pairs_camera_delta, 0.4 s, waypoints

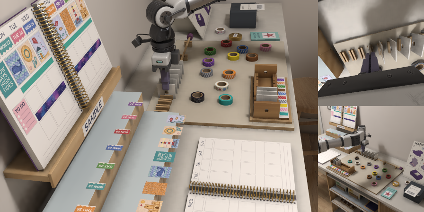R 22 -64 1195, 8 84 54, 21 -54 81, 2. Camera 647, -8 -84 -53

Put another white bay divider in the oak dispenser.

position x=+15 y=-19 z=-18 grip=-2
